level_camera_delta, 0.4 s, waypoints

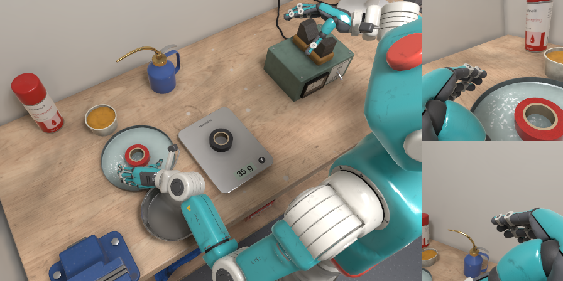R 170 452 499, -79 57 -23, -49 -35 80, 63, tips 10 -8 81, 14 69 82, 3 70 83, -8 70 80, -19 69 68. L -153 754 378, -28 65 71, 96 13 25, 63, tips 10 17 76, 14 -79 77, 3 -79 77, -8 -80 75, -19 -77 61. Camera 1702, 2 86 51, 100 -2 0

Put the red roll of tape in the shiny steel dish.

R500500500 L480548556500501501500t501500500i500500500m500500500r500500500l500500500
